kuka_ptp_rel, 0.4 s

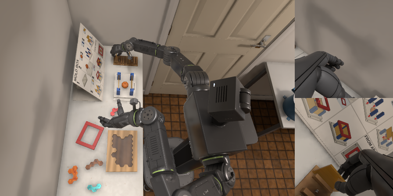R joints 1 57 -2 48 80 -31 -46, 399 -690 69, -2 -24 -97, 99 -11 1, 11, tips 13 27 104, 20 51 106, 5 51 106, -8 34 55, -18 32 50. L joints 128 20 -97 115 -109 69 -10, 478 -92 568, 36 -78 -52, -77 -56 31, 81, tips 13 10 103, 18 -89 104, 3 -90 105, -11 -90 102, -24 -88 86. Torso joints 918. Base. Camera 487 237 1432, -17 -39 -91, -98 14 13

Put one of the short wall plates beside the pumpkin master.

R: PTP_REL {A1 0.14, A2 -0.11, A3 0.00, A4 -0.19, A5 -0.02, A6 0.11, A7 -0.01}
R: GRIP(0.0)
R: SET_thumb({thumb_x 0.1, thumb_y 5.2, thumb_z 0.1})
R: SET_index({index_x -0.9, index_y -6.5, index_z 0.2})
R: SET_middle({middle_x 0.0, middle_y -5.8, middle_z 0.1})
